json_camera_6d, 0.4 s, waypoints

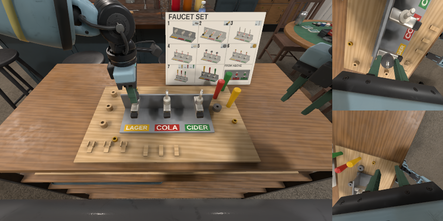R 324 -19 327, 0 63 78, 50 67 -54, 40. L -105 -51 430, 0 63 78, 13 77 -62, 34. Base. Head 0 51. Camera 436, 0 -63 -78
{"right": {"position": [0.324, -0.019, 0.327], "rotation": [0.864, -0.395, 0.313, 0.504, 0.672, -0.542], "gripper": 0.040}, "left": {"position": [-0.105, -0.051, 0.430], "rotation": [0.991, -0.105, 0.082, 0.133, 0.773, -0.620], "gripper": 0.034}, "base": [0.000, 0.000, 0.000], "head": [-0.001, 0.891]}

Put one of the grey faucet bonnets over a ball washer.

{"right": {"position": [0.324, -0.019, 0.327], "rotation": [0.864, -0.395, 0.313, 0.504, 0.672, -0.542], "gripper": 0.040}, "left": {"position": [-0.106, -0.045, 0.438], "rotation": [0.991, -0.105, 0.082, 0.133, 0.773, -0.620], "gripper": 0.000}, "base": [0.000, 0.000, 0.000], "head": [-0.001, 0.891]}
